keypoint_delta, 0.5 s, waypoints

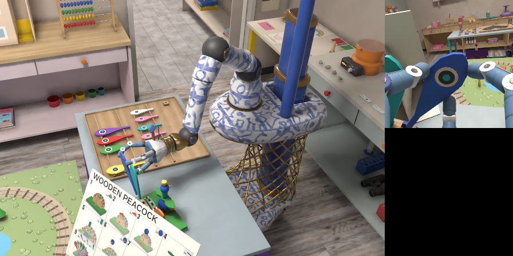R -206 969 1032, -83 2 -55, -42 63 65, 50, tips 0 -35 146, 28 17 146, -26 16 145. Base. Camera 1140, 1 62 78, 100 -2 0

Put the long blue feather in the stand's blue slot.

R501503495493510509507494489t500506499i495493498m502498499
